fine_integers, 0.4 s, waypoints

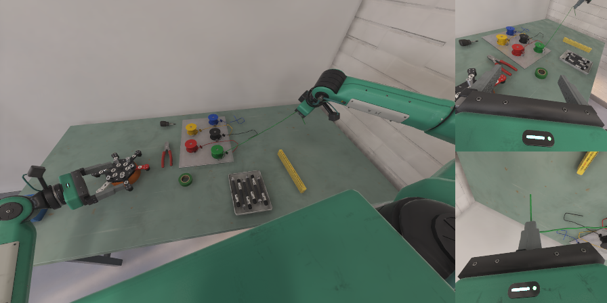R 545 -523 236, 47 -26 -84, -27 87 -42, 0. L 511 248 189, 39 -87 -30, -91 -41 1, 110. Base. Head -20 50. Camera 126 -27 642, 60 -22 -77, -34 -94 0
54514,-52342,23625,-5161,26142,-4976,0,51068,24812,18900,17815,-11395,12959,11000,0,0,0,-3451,8742

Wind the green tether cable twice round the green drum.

56074,-57906,12329,-3784,26891,-4624,0,51061,24802,18899,17815,-11401,12960,11000,2,-4,0,-3430,8746
